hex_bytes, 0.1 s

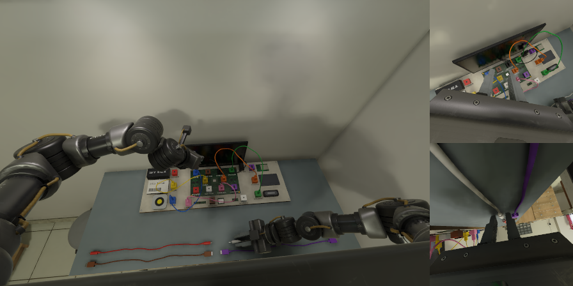R 96 809 127, -79 61 -7, 9 0 -100, 20. L -70 568 380, 31 80 52, 83 3 -55, 29. Base. Head -5 52. Camera 827, 0 79 62, 100 0 0

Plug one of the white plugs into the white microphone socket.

7FC802813800800800D28800800800800800800BB5800800800800800
